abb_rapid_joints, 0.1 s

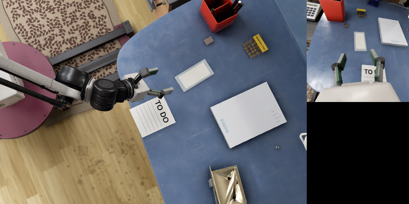R joints 42 30 148 38 54 108, 620 -372 841, 77 -3 -63, 16 -95 25, 76. Torso joints 186. Camera 465 -599 2202, 7 13 -99, 91 -42 1
MoveAbsJ [42.5,29.7,148.3,38.3,53.6,108.2], vmax, fine, tool0;
g_MoveTo 76.2;
Set_torso [186.0];

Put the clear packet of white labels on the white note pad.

MoveAbsJ [41.1,38.2,147.8,45.5,55.7,116.9], vmax, fine, tool0;
